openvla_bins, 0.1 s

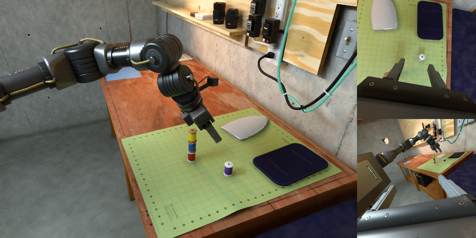R -319 306 139, 17 -43 89, 98 17 -11, 110. L 102 38 762, 52 64 56, 26 50 -82, 60. Camera 1489, -2 -85 -52

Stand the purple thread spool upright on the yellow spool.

128 128 128 128 128 128 255 133 142 131 129 126 125 140
